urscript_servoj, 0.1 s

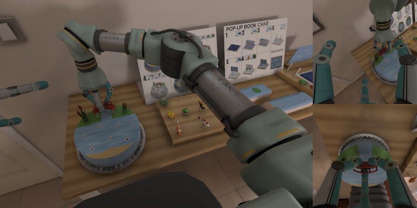R joints 94 1 -90 63 -122 116 -36, 544 40 136, -8 -2 -100, -49 -87 6, 24, tips 0 -16 146, 15 9 146, -23 13 147. L joints 61 64 -32 143 -138 85 -54, 468 206 307, 76 -46 -46, -36 -89 28, 142, tips 0 82 147, 71 -41 147, -71 -41 147. Torso joints 375. Base. Head -19 46. Camera 102 -23 551, 65 -22 -72, -32 -95 0
servoj([1.6389, 0.0100, -1.5734, 1.1058, -2.1271, 2.0289, -0.6343]) # right
rq_move(212) # right
set_thumb([0.000, -0.016, 0.146]) # right
set_index([0.015, 0.009, 0.146]) # right
set_middle([-0.023, 0.013, 0.147]) # right
servoj([1.0639, 1.1211, -0.5505, 2.4989, -2.4123, 1.4838, -0.9481]) # left
rq_move(0) # left
set_thumb([0.000, 0.082, 0.147]) # left
set_index([0.071, -0.041, 0.147]) # left
set_middle([-0.071, -0.041, 0.147]) # left
set_torso([0.375])
set_base([0.000, 0.000, 0.0000])
set_head([-0.3271, 0.8041])

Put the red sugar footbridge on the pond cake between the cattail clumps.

servoj([1.6133, 0.0129, -1.5771, 1.1128, -2.1356, 2.0064, -0.6190]) # right
rq_move(238) # right
set_thumb([0.000, -0.014, 0.145]) # right
set_index([0.010, 0.010, 0.144]) # right
set_middle([-0.013, 0.008, 0.143]) # right
servoj([1.0647, 1.1209, -0.5507, 2.4994, -2.4127, 1.4849, -0.9477]) # left
set_base([0.000, 0.000, 0.0002])
